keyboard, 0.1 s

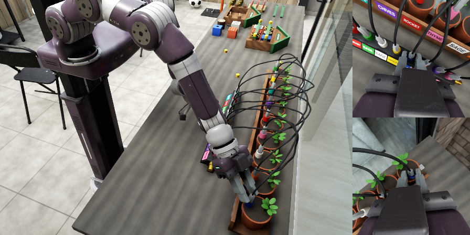R 190 611 346, 44 70 -57, -79 0 -61, 25. L 175 671 682, 71 71 -6, -8 -1 -100, 25. Base. Camera 742, 0 69 73, 100 0 0

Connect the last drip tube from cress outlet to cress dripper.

R> w1
